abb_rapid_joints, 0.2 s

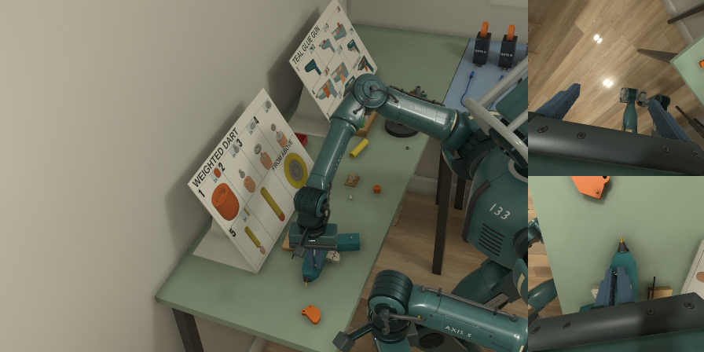R joints 121 14 -130 86 -55 66 161, 496 -81 862, 0 -1 -100, 95 -30 0, 6. L joints 144 54 -126 90 119 -100 29, 440 346 1043, 0 0 -100, 0 -100 0, 110. Torso joints 263. Base. Camera 637 961 2068, -3 -76 -65, -99 13 -10
T_ROB_R: MoveAbsJ [121.0,14.4,-129.7,86.4,-55.1,66.0,160.7], vmax, fine, tool0;
T_ROB_R: g_MoveTo 6.3;
T_ROB_L: MoveAbsJ [143.7,54.4,-126.0,90.0,118.6,-100.4,28.7], vmax, fine, tool0;
T_ROB_L: g_MoveTo 110.0;
Set_torso [262.9];
Set_base [0.0,0.0,0.0];

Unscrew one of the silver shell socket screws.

T_ROB_R: MoveAbsJ [119.5,15.8,-127.0,86.7,-58.0,67.6,145.2], vmax, fine, tool0;
T_ROB_R: g_MoveTo 0.3;
Set_base [-0.1,0.0,0.0];
